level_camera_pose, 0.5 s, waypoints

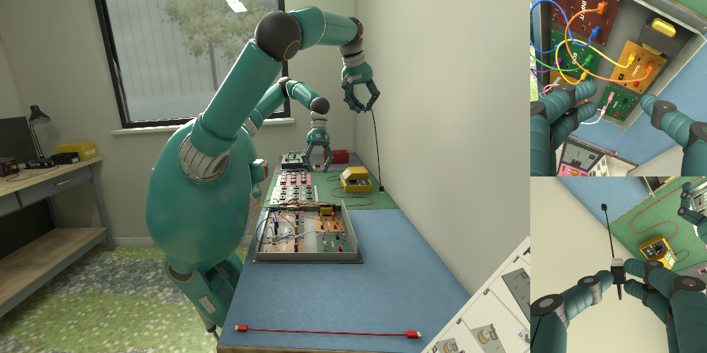R 307 73 941, 31 88 36, -75 -1 66, 9, tips 0 -14 145, 12 13 147, -12 12 147. L 174 295 1049, -12 94 -32, 96 19 20, 42, tips 0 30 146, 12 -29 146, -12 -29 147. Base. Camera 501, -2 28 96, 100 8 0
R577518485531588536425499566009t500500500i500500500m500500500 L544574512488594468596519520042t500500500i500500500m500500500 B500500500

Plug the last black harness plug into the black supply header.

R555503472510596526407500537000t500511495i500491497m500490496 L544574508488594468596519520042
